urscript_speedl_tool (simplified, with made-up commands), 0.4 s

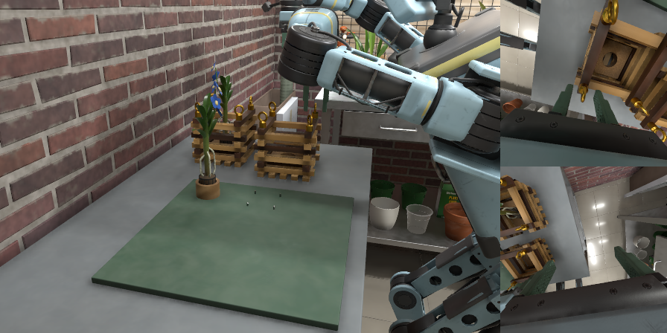R 125 146 1373, 0 100 0, 29 0 96, 110. L 179 267 1132, 0 100 0, -98 0 18, 39. Base. Camera 433, 0 36 93, 100 0 0

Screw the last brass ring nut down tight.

right: speedl(in_tool([0.000, 0.000, 0.000, 0.00, 0.00, 0.00]), a=5)
right: rq_move(0)
left: speedl(in_tool([0.000, 0.000, 0.000, 0.00, 0.01, -2.22]), a=5)
left: rq_move(163)
set_base([0.000, 0.000, 0.000])
